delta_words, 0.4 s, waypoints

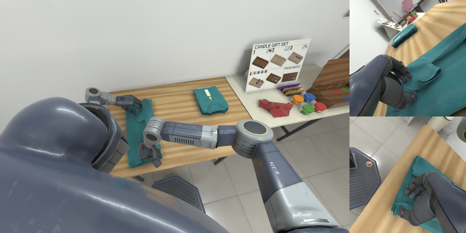R -99 606 172, 34 94 6, -92 35 -20, 28, tips 15 26 124, 21 70 126, 4 67 125, -13 68 122, -28 69 110. L -236 603 447, 34 94 7, -92 35 -19, 27, tips 15 -26 124, 21 -69 126, 4 -67 125, -13 -67 122, -28 -68 110. Base. Head 30 56. Camera 1434, 0 83 56, 100 0 0

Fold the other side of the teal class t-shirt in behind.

R left 49 up 8 near 10 tipnear 4 tipleft 18 open 2t500498500i500500499m500503500r500501500l500502499 L left 52 up 6 near 11 tipnear 3 tipleft 16 open 4t500502500i500500499m500497500r500497499l501496499 B500500500 E500500
